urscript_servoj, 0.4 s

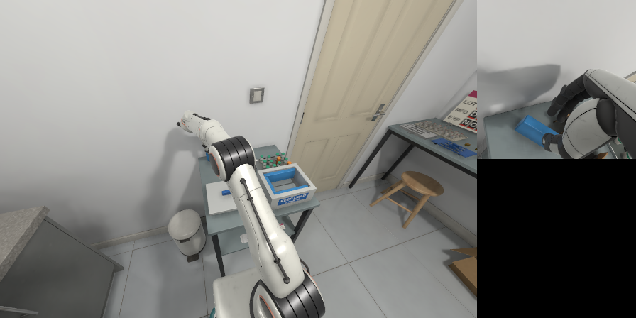R joints -15 45 62 -57 71 58, 827 89 104, 0 0 -100, 67 -74 0, 32, tips 21 40 177, 34 93 179, 9 93 178, -14 57 93, -30 56 84. Torso joints 494. Base. Camera 24 135 709, 73 -20 -65, -26 -97 0
servoj([-0.2539, 0.7858, 1.0751, -0.9982, 1.2342, 1.0144])
rq_move(195)
set_thumb([0.021, 0.040, 0.177])
set_index([0.034, 0.093, 0.179])
set_middle([0.009, 0.093, 0.178])
set_ring([-0.014, 0.057, 0.093])
set_little([-0.030, 0.056, 0.084])
set_torso([0.494])
set_base([0.000, 0.000, 0.0000])

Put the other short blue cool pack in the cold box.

servoj([-0.2535, 0.8027, 1.1245, -0.9978, 1.1657, 1.0791])
rq_move(215)
set_thumb([0.021, 0.045, 0.177])
set_index([0.034, 0.086, 0.178])
set_middle([0.009, 0.088, 0.178])
set_base([0.000, 0.000, -0.0001])
